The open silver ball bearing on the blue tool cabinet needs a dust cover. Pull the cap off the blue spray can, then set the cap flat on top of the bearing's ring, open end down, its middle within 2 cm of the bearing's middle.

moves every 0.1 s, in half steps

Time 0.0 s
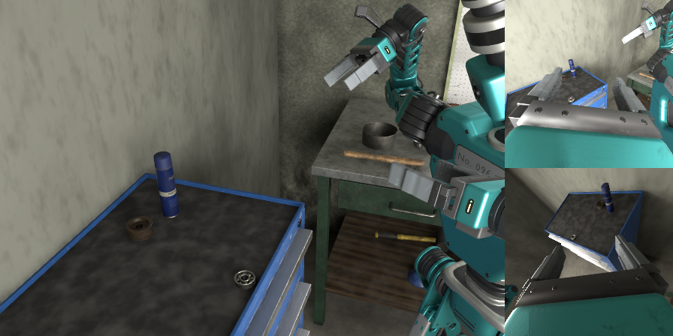C530 R542600511422550462472526592094e598632573 L554593406446507584581529551094e598659342

hold
R492496505 L497500501
R481488512 L495498501498500499500
R461478526 L491496504498498496500
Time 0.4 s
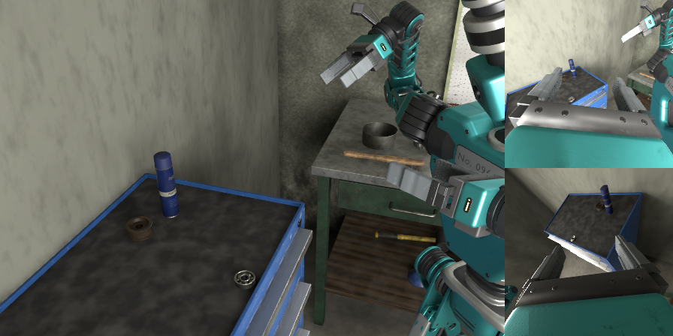C530 R539598513422550462472526592094e597632574 L553593406445508583581529551094e598658342

R438470538 L485498505497496493500
R417474541501500503500 L482498508495496492500
R404488540501498505500 L479498511495496492500
R399508533503496511500 L480500514495496492500
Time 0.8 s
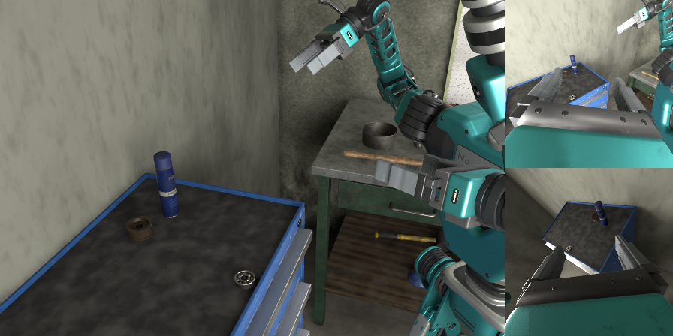C530 R520595522421548461470525592094e593628575 L549592408443514581581526552094e595654340

R400528524504494516500 L482500515495496492500
R403544514504492521500e509522496 L481500512495496492500
R409556504504492521500e505524496 L483502513495496492500
R416564496504492521500 L482504515495496492500
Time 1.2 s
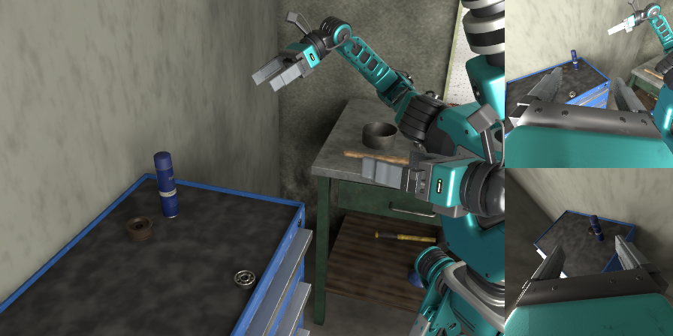C530 R499605525418538457461517591094e593631574 L545593411442521579581523554094e591649340

R423570489504492521500 L482504515495496492500
R428576485504492521500 L483502513495496492500
R431580482504490521500 L483502513495496492500
R436582478504490521500e482508499 L484504516495496492500
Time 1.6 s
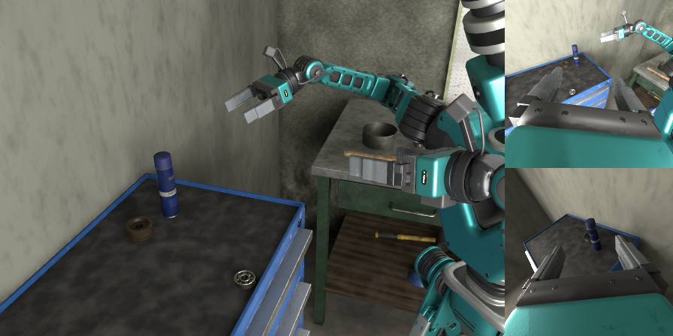C530 R483622521416527452453508588094e593632574 L541593414441527576581520555094e587644340

R438582475504492521500e470508499 L484504516495496492500
R440584471503492518500e461502500 L483504513497494493500
R441584470502494513500 L485504514497496493500
R441584470500498507500 L484504516495496492500
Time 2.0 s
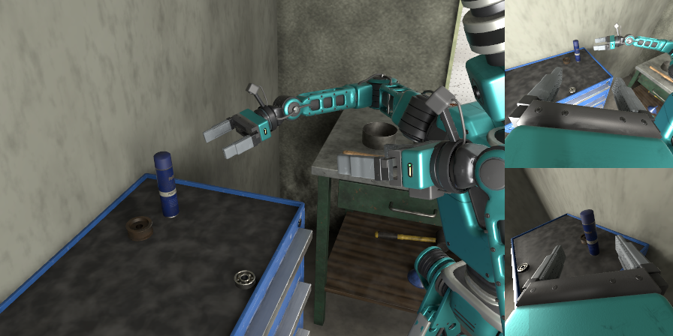C530 R469641515416519449448501585094e584632574 L538594418441533573580518557094e584640342

R441584467 L484504516494496494500
R447572468e416454492 L486504512494496494500
R452554471500500500500e419450487 L489504510497498493500
R466534480e439466485 L493502508
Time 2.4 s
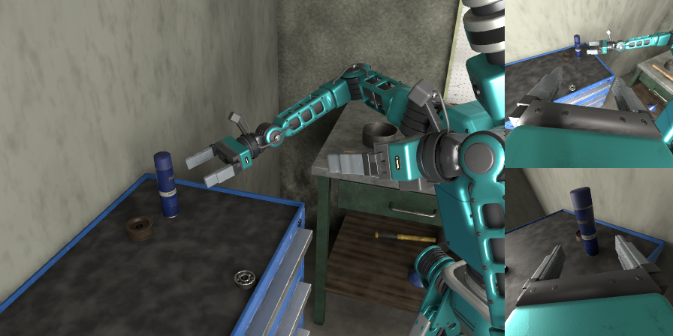C530 R458655508416518448448500585094e567623572 L535595421441538571580516558094e581636343

R480520486 L495500504498498499500
R491502495
R498502499 L502500501500500500500
L500502500
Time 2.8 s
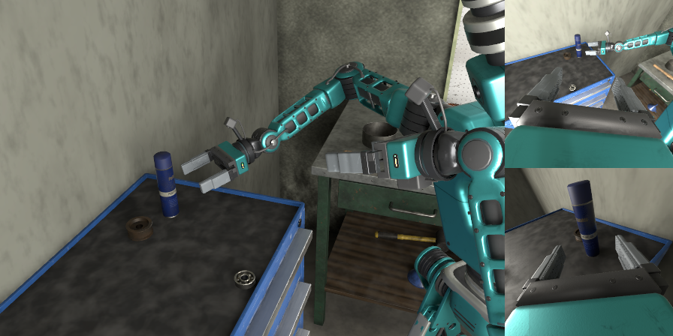C530 R456656507416518449448500585094e562621570 L535595421440539570579516559094e580635344

hold
R500500500500500500470
R490500494
R476504486
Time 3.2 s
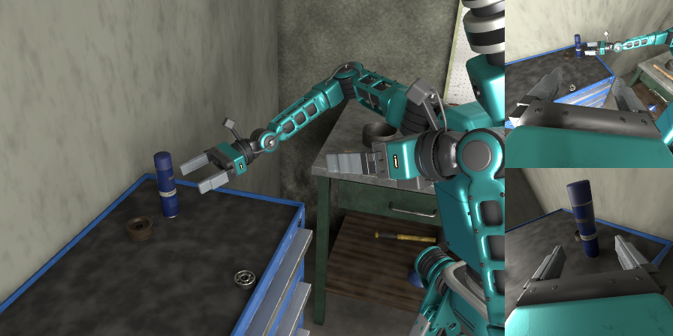C530 R454656506416518449448500585088e561621570 L535595421440539570579516559094e580635344

R457510474
R442514465
R436514462
R442514465
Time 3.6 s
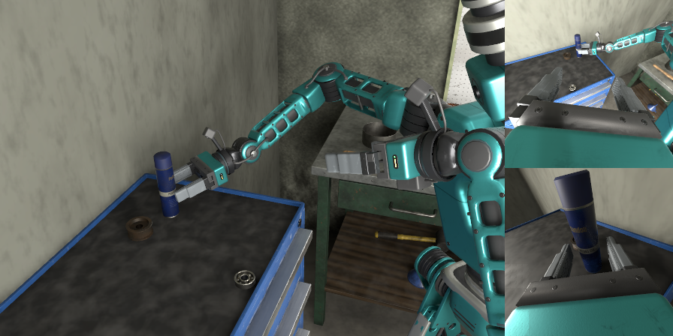C530 R442659499416518448448500585064e547619563 L534595421440539570579516559094e580635344

R457510474
R473506484
R485502494
hold
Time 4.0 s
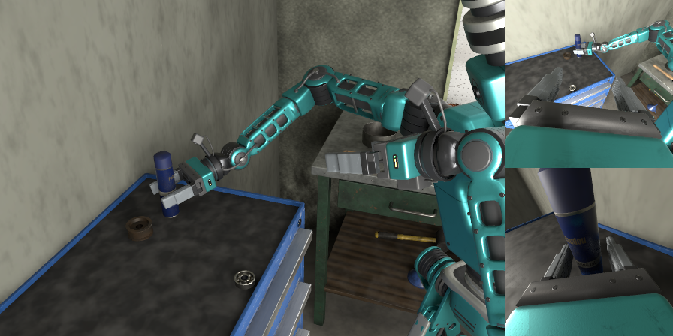C530 R436661496416518449448500585064e540619557 L534595421440539570579516559094e580635344

R500500500
R500500500500500500469
hold
hold
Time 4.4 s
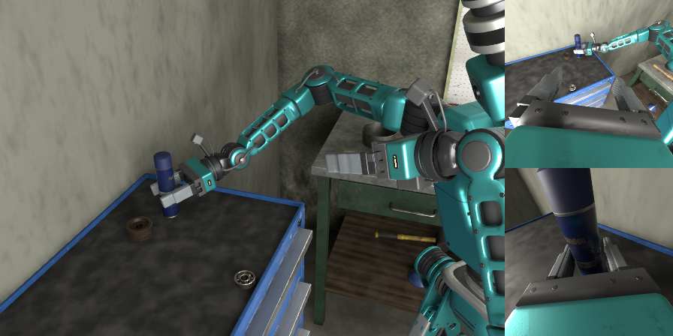C530 R436661496416518449448500585049e540619557 L534595421440539570579516559094e580635344

hold
hold
hold
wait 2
R501484498 L493502508498498496500
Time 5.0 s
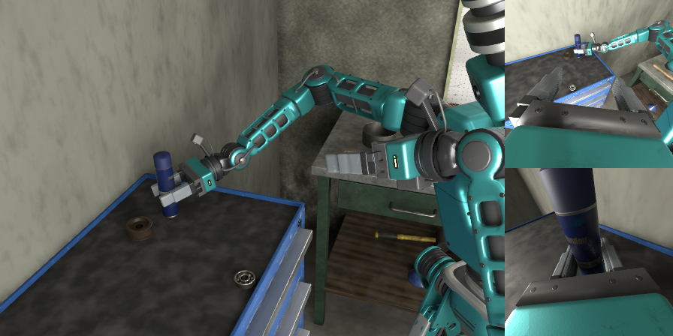C530 R436661496416518449448500585045e540619557 L535595421440539570579516559094e580635344

R506468494 L483506518493496491500
R529456478500492500500 L467510532490492485500
R558454458500484500500 L456516543487488478500
R579468442499480502500 L450518552485486475500
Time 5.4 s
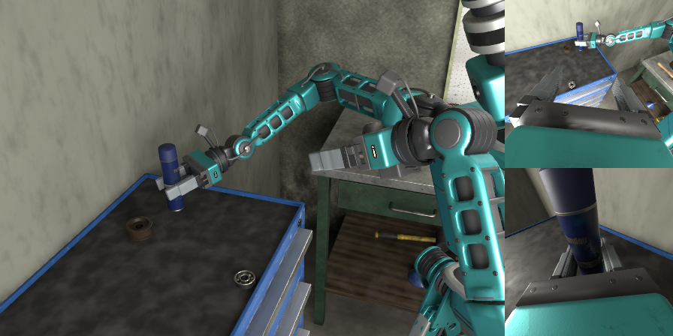C530 R443653491419519444443500582045e544617561 L528598428441550564577511562094e574628349

R592484431499476502500 L449520554483486474500
R594496428500474500500 L449522554483486474500
R594498428500474500500 L449524554483486474500
R597500427500474500500 L449526554482486475500
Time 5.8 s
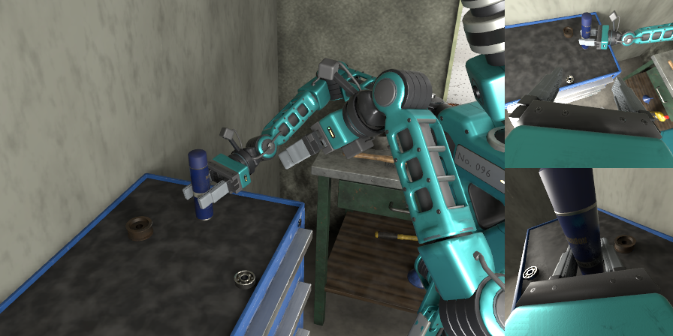C530 R463651476431518430429500570045e550619564 L516603440448569550572504569094e565615363

R596502429500474500500 L452526553482484475500e471458580
R595504431500474500500 L453528551483484474500
R591504433500474500500 L454532550485486475500
R579502442500478500500 L462532540488490481500e493466563
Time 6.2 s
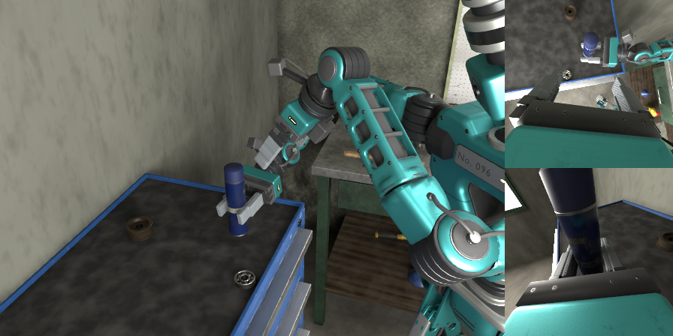C530 R483652461445518418417500555045e550619565 L506609451459584534565500576094e560606381

R563500454500482500500 L474528529491492488500e497470547
R541498471500488500500 L484518516495496492500e501484526
R520498486500494500500 L492508509
R507498492 L496502502
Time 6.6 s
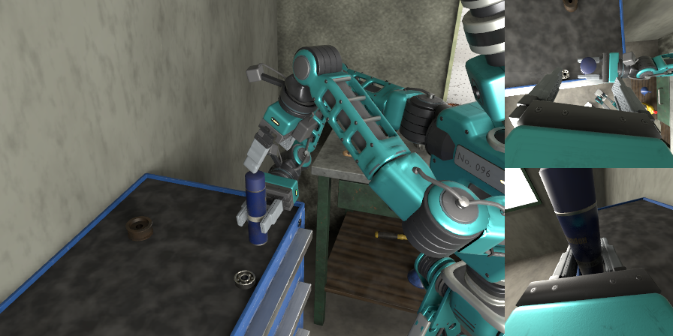C530 R493652454453518413412500548045e549619564 L502613456463588529562500578094e559602388

R502500497
hold
hold
L492520505500500500470
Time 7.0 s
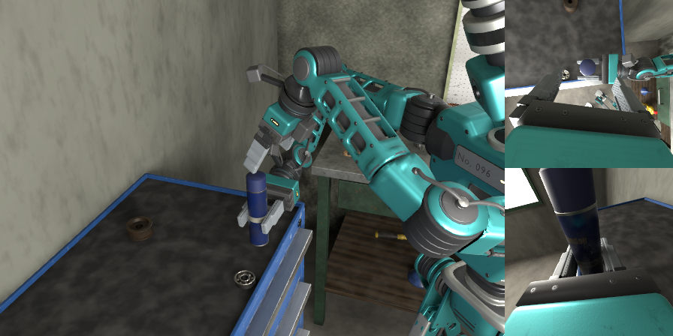C530 R493652453453518413412500547045e549619564 L502614456463588529562500578094e559602388

L482540510
L475554518
L474560520
L480548514
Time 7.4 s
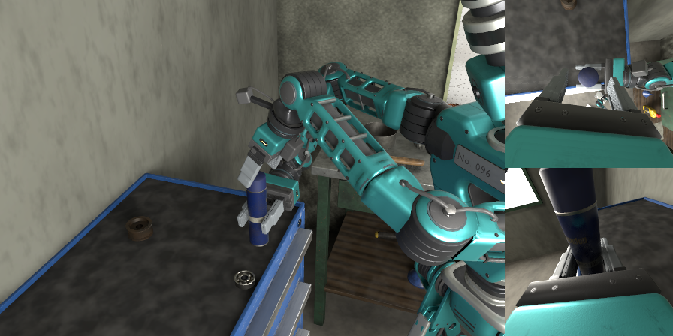C530 R493652453453518413412500547045e549619564 L496626459463588529562500578069e558607390

L488528509
L495512504
hold
hold
L500500500500500500464
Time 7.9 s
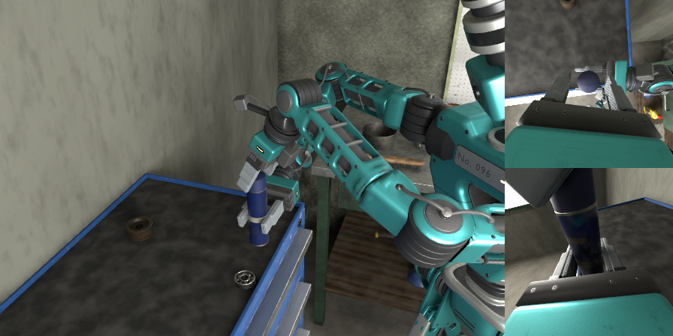C530 R493652453453518413412500547045e549619564 L495628460463588529562500578064e558609391

hold
hold
hold
hold
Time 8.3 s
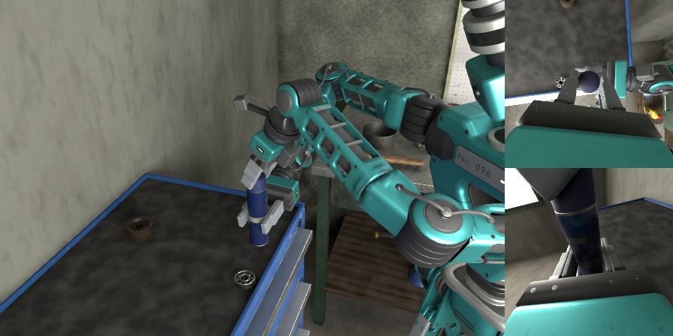C530 R493652453453518413412500547045e549619564 L495629460463588529562500578039e558609391

hold
hold
hold
L500494500
L500486500
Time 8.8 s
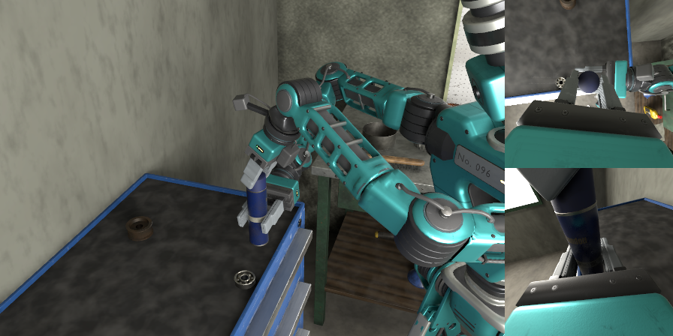C530 R493652453453518413412500547045e549619564 L495628460463588529562500578038e558609392

L500472500
L502464501
L502466501
L500474500
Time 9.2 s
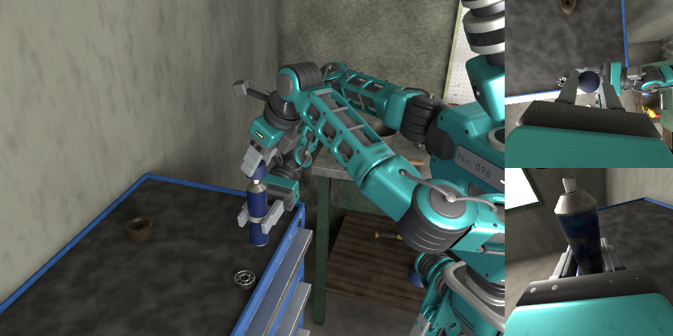C530 R493652453453518413412500547045e549619564 L495621460463588529562500578038e558605393

L500486500
hold
L500500500
hold
R499500502 L499500497
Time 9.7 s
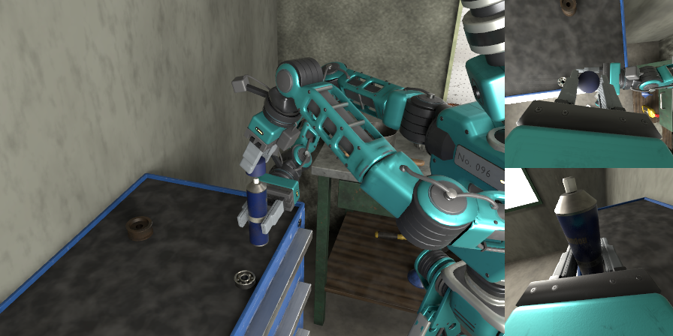C530 R493652453453518413412500547045e549619564 L495620460463588529562500578038e559603394

R488500509500504500500 L502498489502498501500
R474498520500508500500 L504498477500496500500
R452496534500512500500 L505504456500492500500
R431496550500518500500 L507514441500490500500
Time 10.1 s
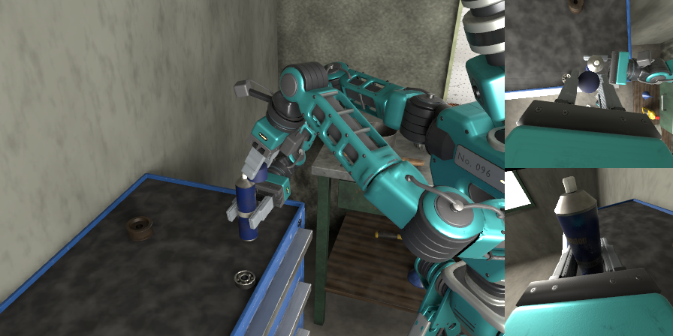C530 R485652459447518417416500554045e550619565 L496620453461588528558500581038e559604389

R420496557500522500500 L508532440500488500500
R416496562500522500500 L507548449500486500500
R415498564500522500500 L504560463498486499500e505546461
R416498562500524500500 L502568473498488499500
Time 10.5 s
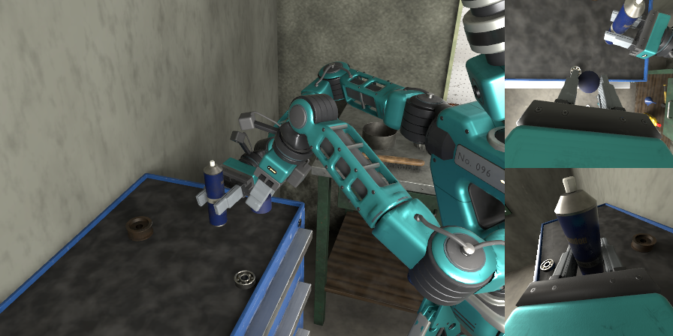C530 R467651473434518427426500567045e551619565 L497631443459588524550500587038e560613377

R416496562500524500500 L502572480500488500500
R416498562500524500500 L502572485500488500500
R416502562500522500500 L500570488501488498500
R418506563500522500500 L500570488501488498500
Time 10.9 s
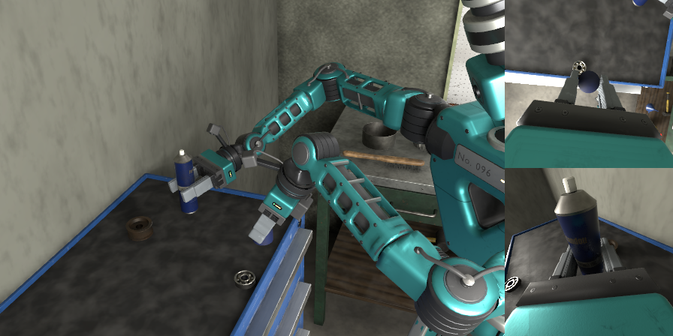C530 R448651486423518439438500579045e547619563 L497647440457588520542500591038e561622372

R426516558500522500500e472492481 L502562489500490500500e502520492
R436526548499520502500e471492478 L501546494499492502500e505530496
R457534533 L500528496500494500500e503526499
R478542517 L501514498
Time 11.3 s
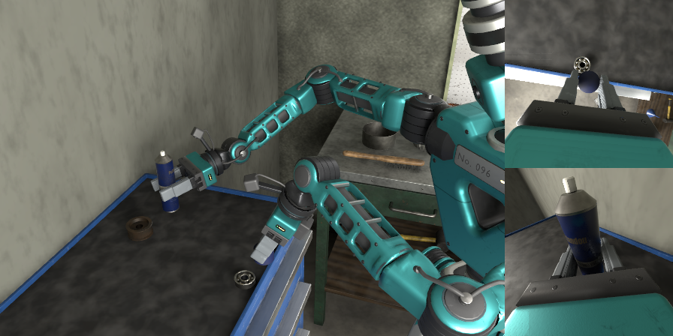C530 R437657495416518448447500585045e542619559 L498657438456588517536500593038e562628371

R493534508 L501504498
R500518500
R503510499
R502506501501500498500
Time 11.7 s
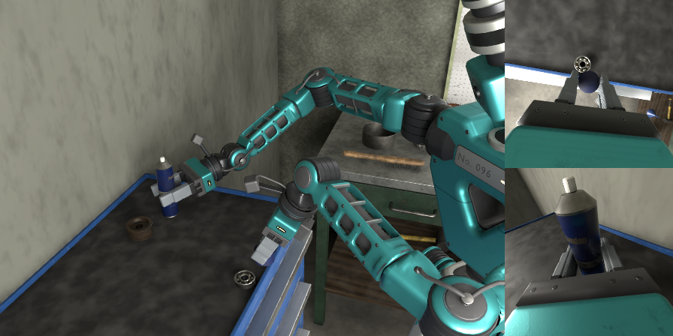C530 R436660496416517448447500585045e540620557 L498657438456588517536500593038e562628370

hold
hold
L484504500
L468514499
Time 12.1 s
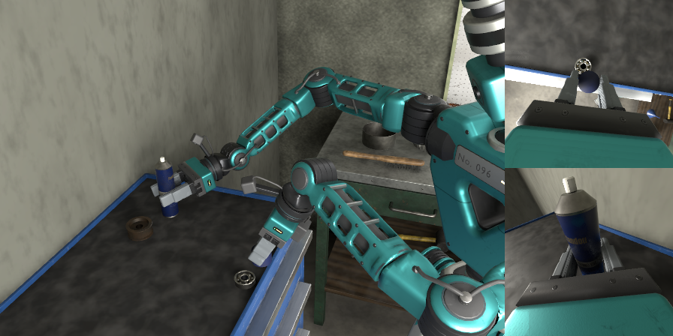C530 R436661496416518448447500585045e540620557 L495658438456588517536500593038e562628371

L456528499
L454542498
L470546499
L487542499
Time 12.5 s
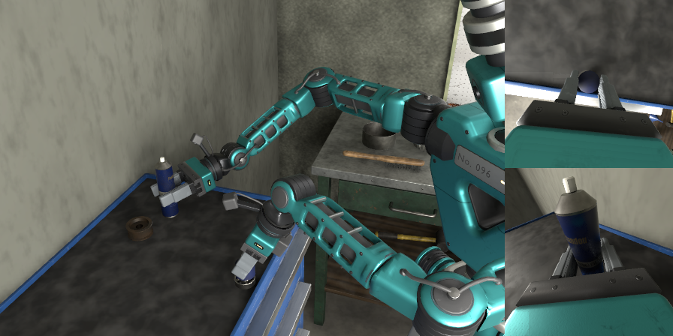C530 R436661496416518448447500585045e540620558 L488667438456588517536500593038e561631375

L496530500
L499518502
L500510500
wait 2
L500504500
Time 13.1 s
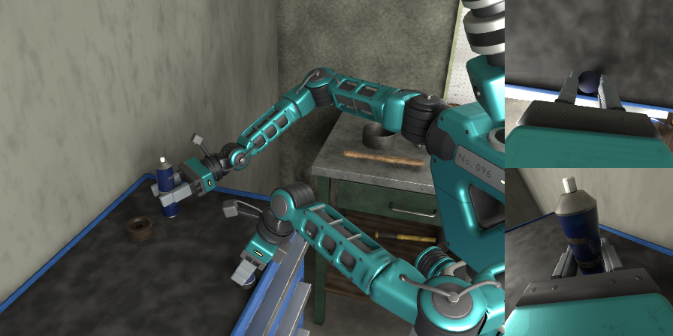C530 R436661496416518448447500585045e540620557 L488669438456588517536500593038e561633375

R500506500501500498518 L500502500500498500518
L500500500
hold
hold
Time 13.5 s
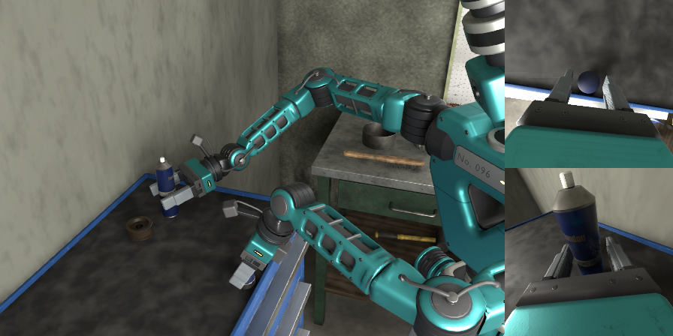C530 R436661496416518448447500585063e540620557 L487669438455588517536500593056e561633375

R503498502499500502532 L502496501500500500538
R514496508 L503486499
R528494519 L507470497
R549484531 L515448495
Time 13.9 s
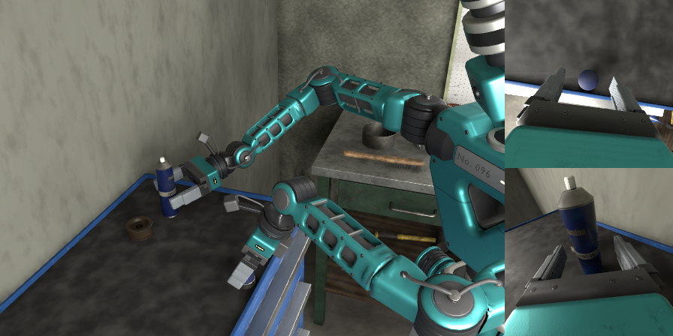C530 R441660499416518448448500585094e543620560 L489665438456588517536500593087e561632375

R569478541 L520430493
R576472545 L524422491
R572470543500500500500 L527426490
R555474533 L521444492
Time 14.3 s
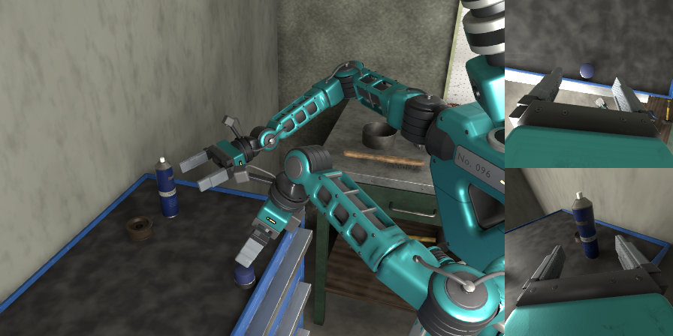C530 R457654508416518449448500585094e561620570 L494648436455588517536500593094e561624371

R535482519 L513464494
R516492507 L507484497
Re508508502 Le503498499
hold
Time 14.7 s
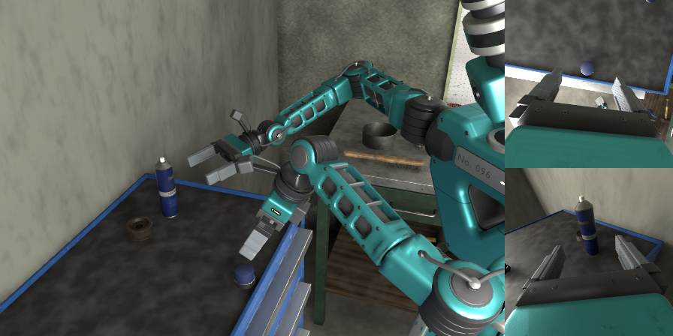C530 R460652510416518449448500585094e568621572 L495645435455588517536500593094e562621370

hold
hold
hold
hold
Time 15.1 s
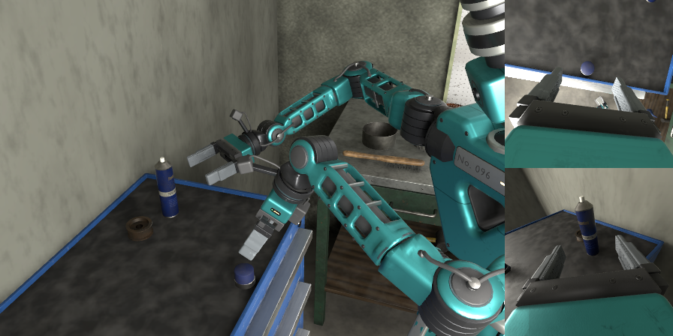C530 R460652510416518449448500585094e568622572 L495645435455588517536500593094e562621370

hold
hold
hold
hold
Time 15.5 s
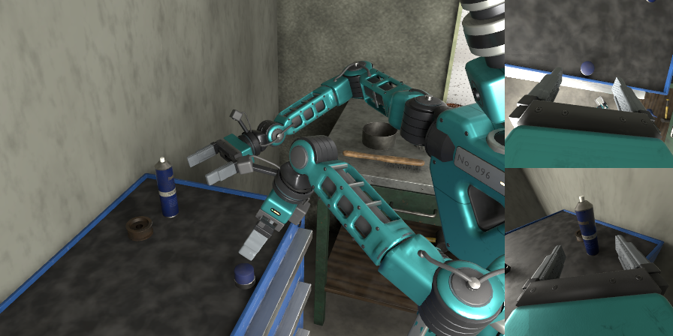C530 R460652510416518449448500585094e568622572 L495645435455588517536500593094e562622370

done
